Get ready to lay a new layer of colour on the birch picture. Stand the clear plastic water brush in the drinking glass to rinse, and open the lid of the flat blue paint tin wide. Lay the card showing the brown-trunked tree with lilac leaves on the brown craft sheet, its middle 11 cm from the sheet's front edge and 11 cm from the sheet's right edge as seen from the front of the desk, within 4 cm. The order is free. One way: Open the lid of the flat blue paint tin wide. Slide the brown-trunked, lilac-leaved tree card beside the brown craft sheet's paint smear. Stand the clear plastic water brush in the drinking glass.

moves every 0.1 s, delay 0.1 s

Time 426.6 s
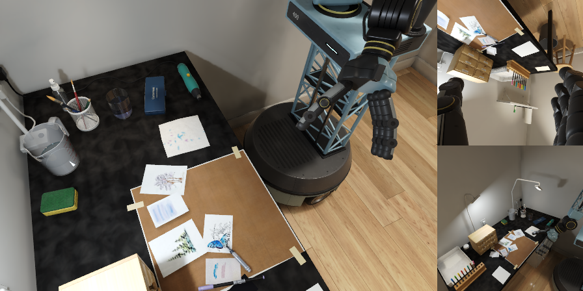C554 R568629346468567433594512467152t500408676i530590678m500590678r470590678e597482449

hold
Ri500503499r500503499
Ri500513494r500513494
Ri500520490r500520490
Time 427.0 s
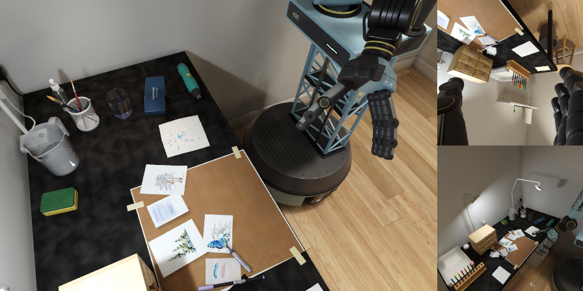C554 R568629346468567433594512467152t500408676i530592678m500590678r470592678e597482449

Ri500527483r500527483
Ri500521485r500521485
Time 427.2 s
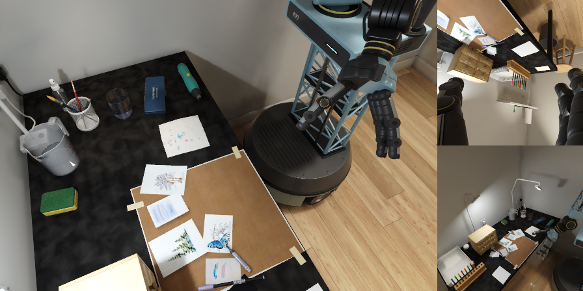C554 R568629346468567433594512467152t500408676i530606671m500590678r470606671e597482449

Ri500513490r500513490
Ri500507494r500507494
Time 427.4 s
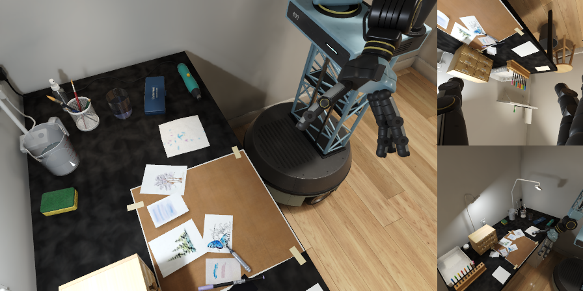C554 R568629346468567433594512467152t500407676i530620661m500590678r470620661e597482449

hold
hold
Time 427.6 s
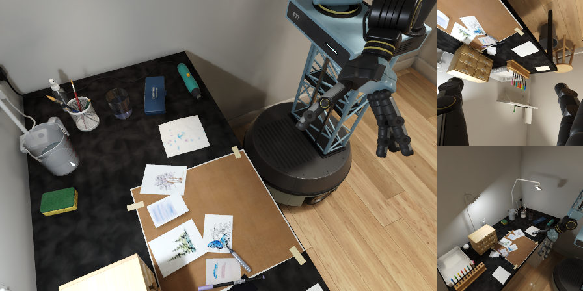C554 R568629346468567433594512467152t500407676i530624658m500590678r470624658e597482449

R494502503502498501500t500504500m500497500
R484505508505496503500t500507500m500493500
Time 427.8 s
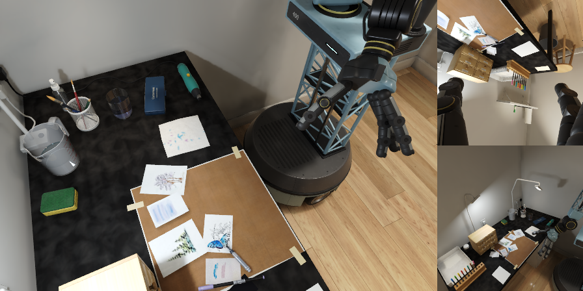C554 R568629346468567433594512467152t500408676i530625657m500590678r470625657e597482449

R473508512508493505500t500510500m500490500
R465510516511490506500t500510499m500490499
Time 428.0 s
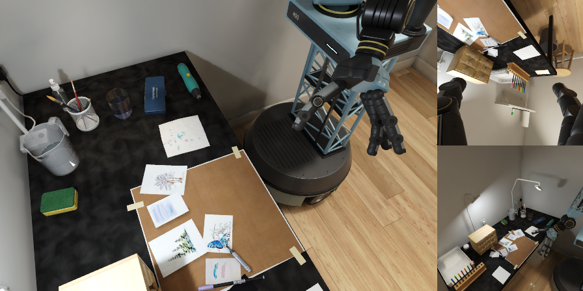C554 R563631348468569435594517472148t500413676i530625657m500584679r470625657e596482449

R461511517513489507500t500509499m500490499
R459511518513489507500t500508500m500490500
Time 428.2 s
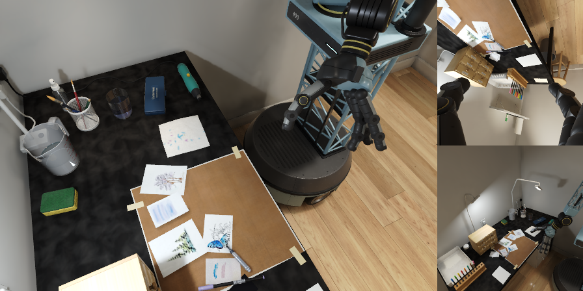C554 R556633352470573438595523481134t500420676i530625657m500577678r470625657e593482449

R460512518513489507500t500507500m500490500
R460513518513490508500t500506500m500490500
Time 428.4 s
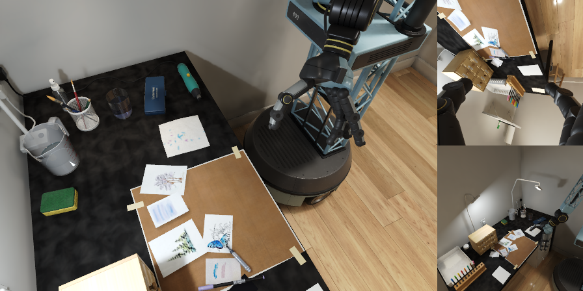C554 R547636356471577443595530492124t500424676i530625657m500571678r470625657e590482449

R460513518513490508500t500507500m500489500
R461512518513490508500t500507500m500489500
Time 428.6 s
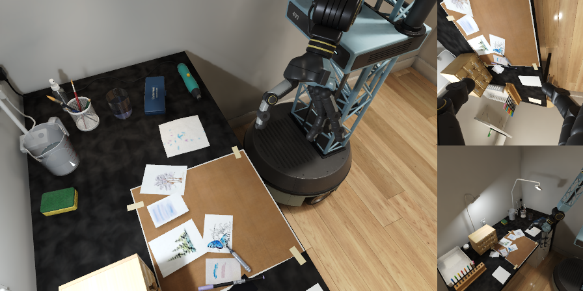C554 R539639360471581448593536503114t500428676i530625657m500565678r470625657e587483448

R460512518513490507500t500508499m500489500
R461512518513489507500t500509499m500489500
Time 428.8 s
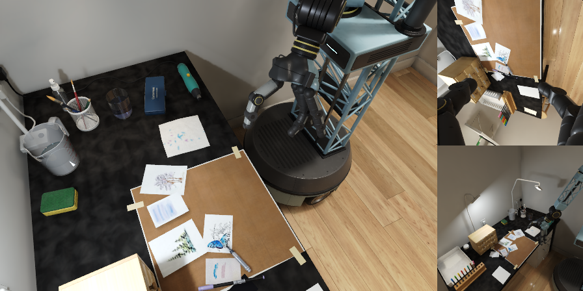C554 R532641363471583453591539512105t500431676i530625657m500559678r470625657e584484446

R461513518513489508500t500509500m500489500
R461513519513490508500t500509500m500488500
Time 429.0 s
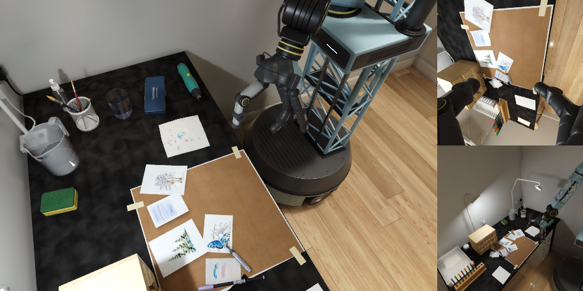C554 R524643367470586458588542523094t500436676i530625657m500553678r470625657e580485444

R463513519513490508500t500509500m500488500
R463513519513490508500t500509500m500488500
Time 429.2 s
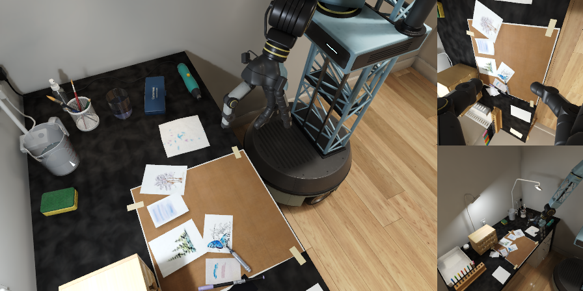C554 R513647372468588466582544537079t500442676i530625657m500544678r470625657e577486441

R463513520513490508500t500509500m500489500
R463514520513490508500t500510500m500489500
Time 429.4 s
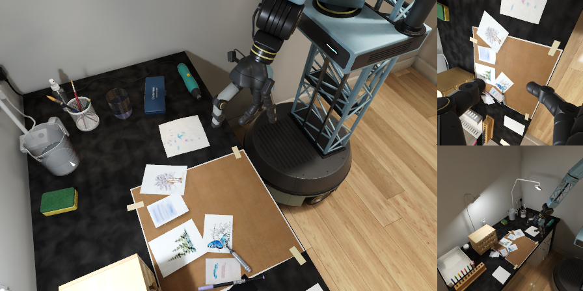C554 R505650377466589471576544548067t500447676i530625657m500537678r470625657e575488437

R463514521513489508500t500511500m500489500
R464514521513489508500t500512500m500495500
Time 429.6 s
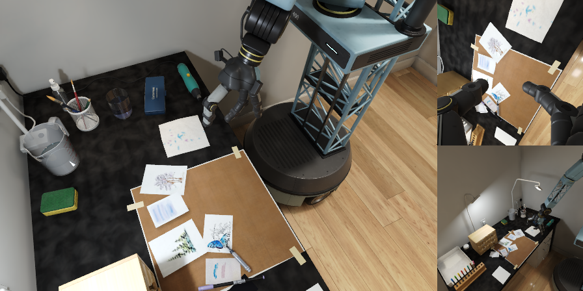C554 R497653381463590477569543558055t500452676i530625657m500530678r470625657e573491432

R465514522513490508500t500512500m500495500
R466515522513490508500t500512500m500496500
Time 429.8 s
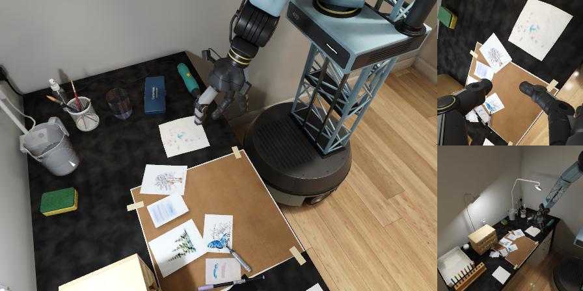C554 R491655385461590481563542566046t500457676i530625657m500526678r470625657e570494427

R466515522513490508500t500512500
R466516523512489508500t500505500m500499500e504527458
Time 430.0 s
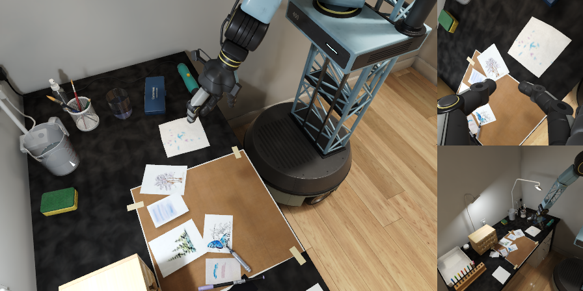C554 R482659391456589488553537576034t500466676i530625657m500524678r470625657e569497421

R467516523512489508500t500507498i500497503m500488496r500497503e508533452
R469515523512490508500t500502500i500500501m500499500r500500501e512539448
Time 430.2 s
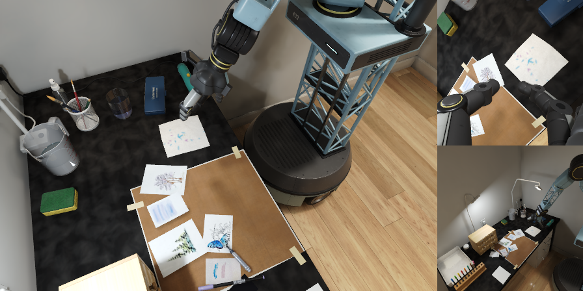C554 R474663396452587492544532584029t500470676i530625657m500522678r470625657e569503413

R470514522512491508500t500504500m500502501e513543448
R472514521511491507500t500501500m500502501e512547450
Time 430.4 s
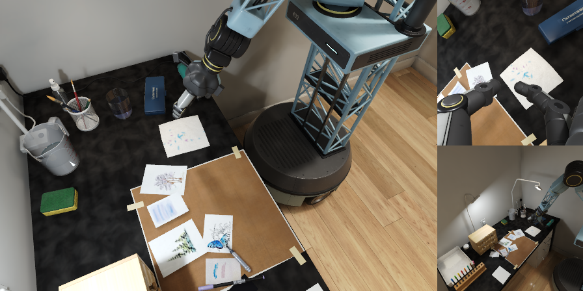C554 R468666402448585496536526589023t500472675i530624658m500518677r470624657e570510403

R473514521511491507500t500509497i500498502m500487495r500498502e510550452
R474514520510491507500t500501500i500501499m500502500r500501499e509553454
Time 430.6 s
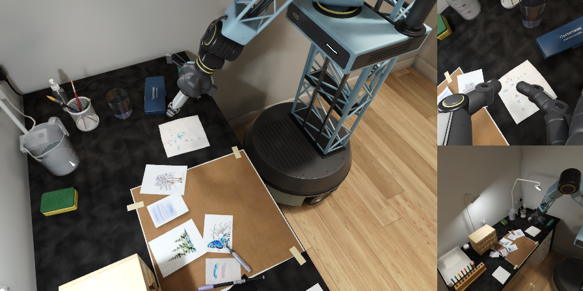C554 R463668405446584498530522593024t500473676i530624658m500521678r470624658e571519394

R475513519510491507500t500501501e508556458
R476513520510492507500e506558462
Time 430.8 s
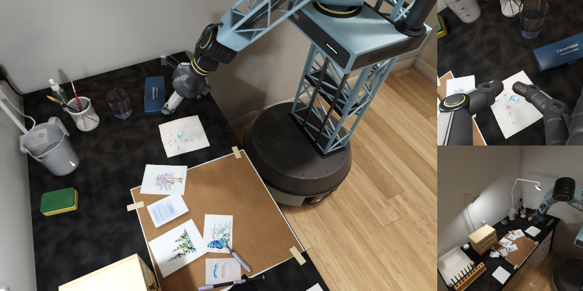C554 R456671411441581501521514597017t500476675i530623659m500517676r470623659e572529385

R477513520509492507500i500502498r500502498
R477513519509492507500
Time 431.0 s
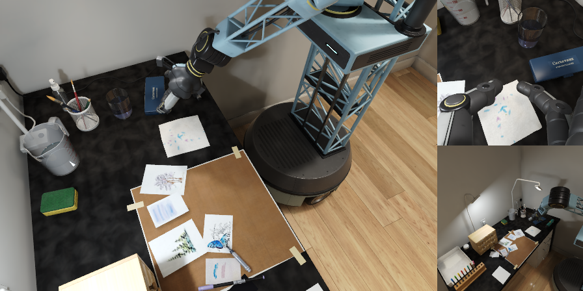C554 R452673414438579503516509598023t500475676i530623659m500521677r470623659e572541377

R476513519509492506500
R476513519509492506500i500503497
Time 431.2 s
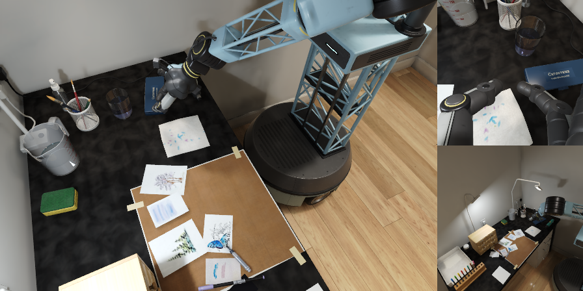C554 R445677419434575505508501600023t500475676i530622659m500522678r470623659e573553371

R477513520509492506500r500503497
R480511518508493506500
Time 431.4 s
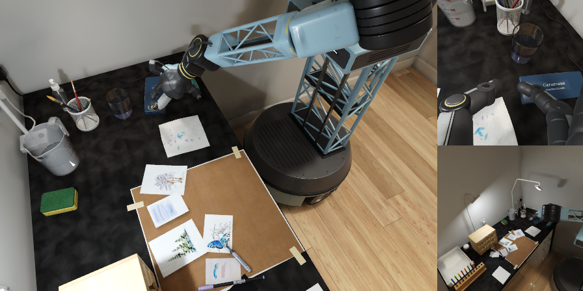C554 R440679423431572506502494600023t500475676i530622659m500522678r470623659e571566366

R481510516507494506500
R482510515507494505500e499560492
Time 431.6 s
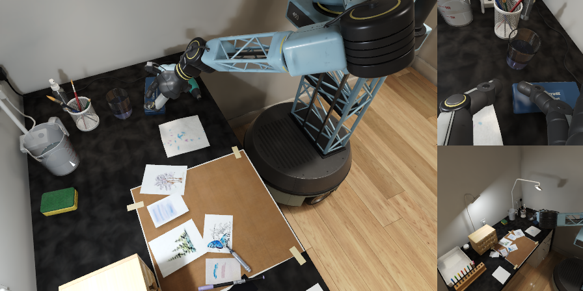C554 R437681426429570506498489599023t500475676i530622659m500522678r470623659e570579363

R483510515507494505500e500565495
R483509515507494505500e501567498
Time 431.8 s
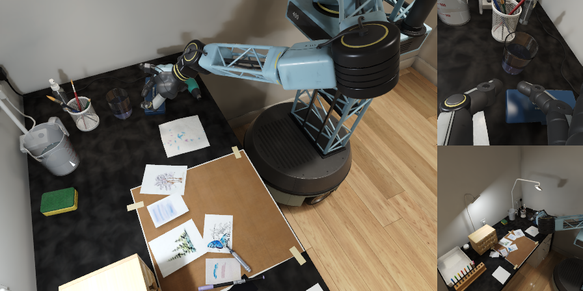C554 R433683429426567506494484599023t500475676i530622659m500522678r470622659e569591362

R486508513506495504500e501559501
R492504507e502534501
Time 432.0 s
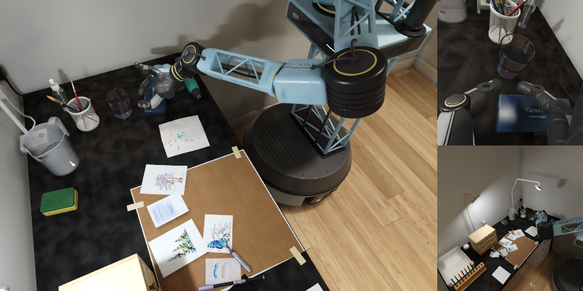C554 R428685433423564507489477597023t500475676i530622659m500522678r470622659e569604361

Re501512501
hold
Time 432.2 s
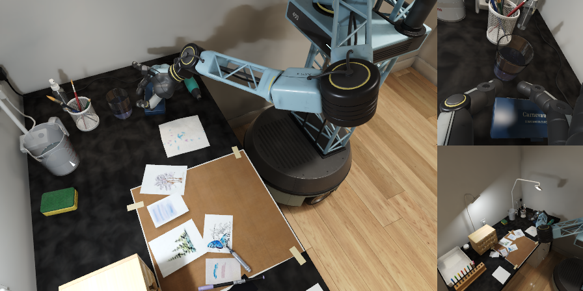C554 R427686434422563506488476596023t500475676i530622659m500522678r470622659e569612362

hold
R496506504e501519501
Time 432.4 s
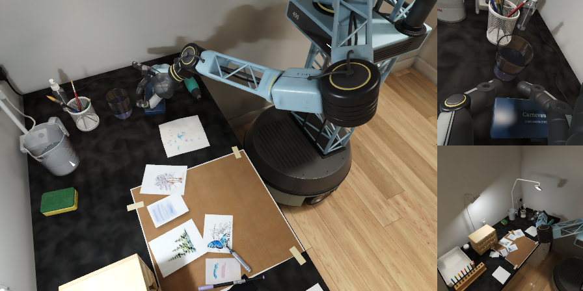C554 R427686434422563506488476596023t500475676i530622659m500522678r470622659e569613362

R492511506e500536504
R491517505e500542506
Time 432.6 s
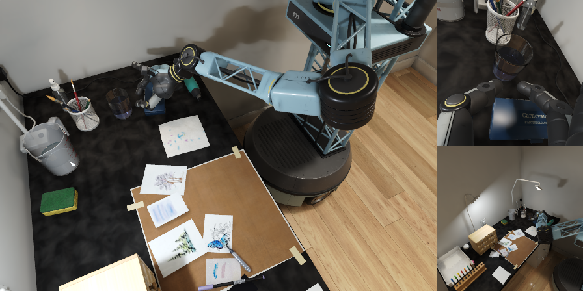C554 R426687435422562506489476596023t500475676i530622659m500522678r470622659e569616362

R491519501500500501500
R491519499
